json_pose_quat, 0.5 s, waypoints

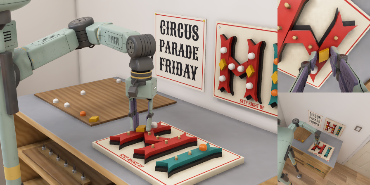R 377 -427 63, 0 0 -100, -9 100 0, 32. Base. Camera -750 -964 556, 86 42 -30, 43 -90 -1
{"arm": {"position": [0.377, -0.427, 0.063], "rotation": [0.002, 0.047, -0.999, -0.001], "gripper": 0.032}, "base": [0.000, 0.000, 0.000]}

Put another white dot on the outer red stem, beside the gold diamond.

{"arm": {"position": [0.398, -0.379, 0.105]}}
